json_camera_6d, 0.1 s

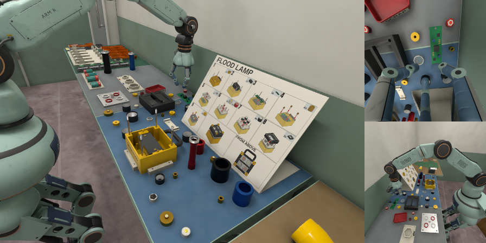R -1 -181 962, -7 85 53, 99 13 -8, 30, tips 0 -23 146, 20 11 146, -20 12 146. Base. Camera 459, 5 -84 -53
{"arm": {"position": [-0.001, -0.181, 0.962], "rotation": [0.135, -0.516, 0.846, 0.989, 0.128, -0.079], "gripper": 0.030, "thumb": [0.000, -0.023, 0.146], "index": [0.020, 0.011, 0.146], "middle": [-0.020, 0.012, 0.146]}, "base": [0.000, 0.000, 0.000]}

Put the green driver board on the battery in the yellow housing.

{"arm": {"position": [0.006, -0.172, 1.004], "rotation": [0.058, -0.539, 0.841, 0.997, 0.079, -0.018], "gripper": 0.030, "thumb": [0.000, -0.023, 0.146], "index": [0.020, 0.011, 0.146], "middle": [-0.020, 0.012, 0.146]}, "base": [0.000, 0.000, 0.000]}
